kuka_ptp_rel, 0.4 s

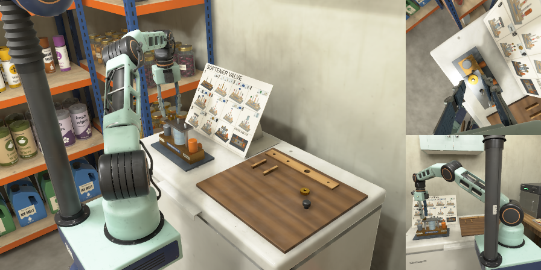R joints -62 53 -27 53 22 78 148, 446 496 178, 0 0 -100, 95 -30 0, 46. Torso joints 379. Base. Camera -235 -722 784, 50 73 -46, 81 -59 -7

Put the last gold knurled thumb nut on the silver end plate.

PTP_REL {A1 2.71, A2 -6.20, A3 2.04, A4 5.77, A5 -3.18, A6 -0.06, A7 -17.34}
